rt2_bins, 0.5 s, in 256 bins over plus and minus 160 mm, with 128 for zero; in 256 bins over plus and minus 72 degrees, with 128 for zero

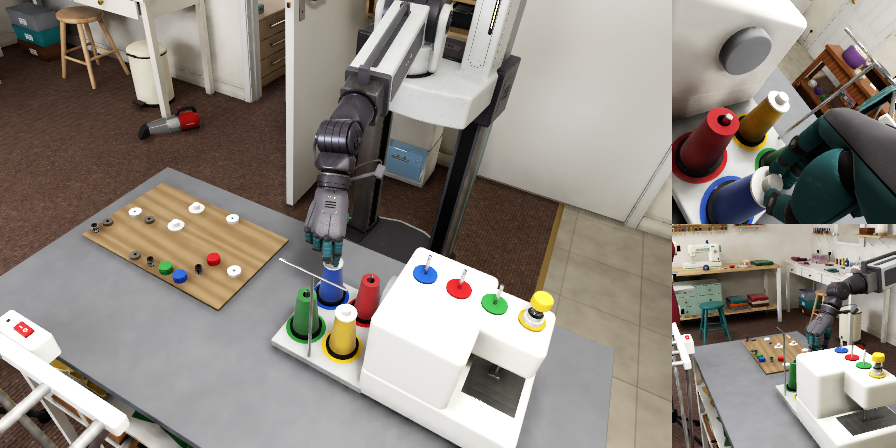R 632 176 143, 1 0 -100, 89 46 0, 10, tips 16 34 122, 24 61 122, 6 56 122, -8 29 64, -17 31 57. Base. Camera 1201 523 798, -65 -39 -65, -56 82 6

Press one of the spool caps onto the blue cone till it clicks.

0 128 124 141 129 128 126 216 127 120 130 129 133 129 128 133 129 128 128 129 127 128 127 128 128 128
